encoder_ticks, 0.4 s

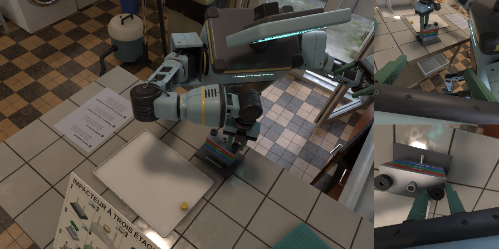R joints 133 35 -86 114 -74 96 -77, 426 -124 130, 1 0 -100, 39 92 0, 34. L joints 60 64 20 123 -40 92 -25, 316 283 286, 5 -89 -45, -100 -4 -3, 110. Torso joints 390. Base. Camera 949 -439 950, -60 15 -78, 16 98 6
3563,2450,1066,3350,1205,3139,1174,34,2731,2776,2271,3445,1591,3091,1760,110,390,0,0,2048

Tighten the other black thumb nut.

3531,2446,1102,3349,1190,3166,766,34,2730,2776,2271,3445,1590,3091,1760,110,390,0,0,2048
